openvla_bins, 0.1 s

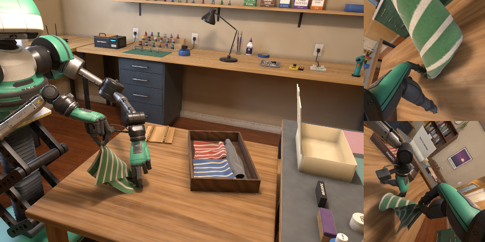R -272 72 954, 24 95 19, 97 -25 0, 0, tips 15 39 124, 24 52 126, 6 53 125, -10 42 56, -22 41 51. L -167 211 1106, 9 83 55, -9 -55 83, 96, tips 15 12 123, 23 -97 126, 6 -106 125, -10 -40 66, -21 -39 60. Base. Camera 1425, 4 -91 -42

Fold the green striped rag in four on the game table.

129 124 126 126 129 129 1 128 128 128 128 128 128 128 128 128 128 129 128 128 128 128 128 128 128 128 128 128 255 128 128 128 128 128 128 128 128 128 128 128 128 128 128 128 128 128 128
